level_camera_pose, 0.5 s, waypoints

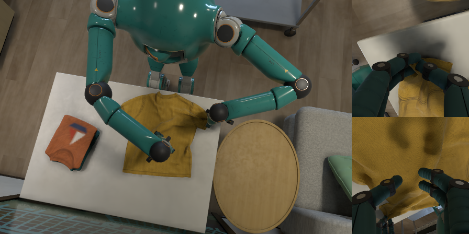R -61 1089 124, -1 97 26, -76 -17 63, 25, tips 0 -21 146, 12 20 147, -12 21 147. L 162 1151 246, 3 99 14, -46 14 -87, 0, tips 0 15 142, 12 8 143, -12 2 144. Base. Camera 1179, -1 98 21, 100 1 0
R485772281499597526424483563025t500500500i500500500m500500500 L540788311503599514454514413000t500500500i500500500m500500500 B500500500

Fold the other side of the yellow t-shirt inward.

R484774269498599512408494538025 L541788311t500476487i500516490m500520488
